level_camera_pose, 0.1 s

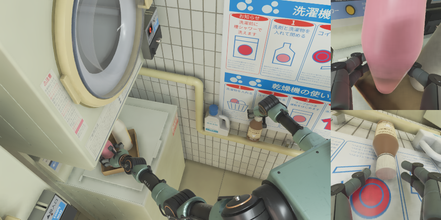R 319 1293 827, 2 92 39, -100 1 3, 55, tips 0 -36 145, 12 36 147, -12 36 146. L -410 1213 623, -68 49 54, 63 1 78, 55, tips 0 40 145, 12 -31 146, -12 -32 146. Camera 2141, -10 82 57, 99 12 0
R580823457502592539400501503055t500500500i500500500m500500500 L397803406432549554563501578055t500500500i500500500m500500500

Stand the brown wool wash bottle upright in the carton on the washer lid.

R580826456501592539400500503056i500501500 L398803406432549554563501578040t500475494i500520495m500522494
